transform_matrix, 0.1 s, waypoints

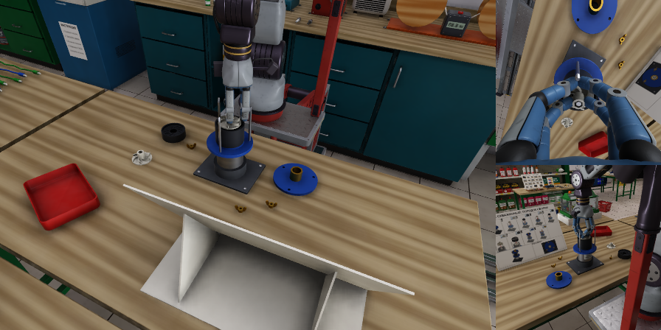R 661 75 190, 1 0 -100, 87 50 0, 0, tips 18 -7 146, 18 6 146, -18 15 147, -18 -15 146. Base. Camera 1255 375 611, -68 -30 -66, -43 90 3
matrix: -0.497 0.868 0.006 0.661 0.868 0.497 -0.001 0.075 -0.004 0.005 -1.000 0.190; gripper: 0.000; thumb: 0.018 -0.007 0.146; index: 0.018 0.006 0.146; middle: -0.018 0.015 0.147; ring: -0.018 -0.015 0.146
base: 0.000 0.000 0.000

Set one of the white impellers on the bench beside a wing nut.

matrix: -0.497 0.868 0.006 0.661 0.868 0.497 -0.001 0.075 -0.004 0.005 -1.000 0.220; thumb: 0.018 -0.005 0.145; index: 0.018 0.003 0.145; middle: -0.018 0.009 0.145; ring: -0.018 -0.011 0.145
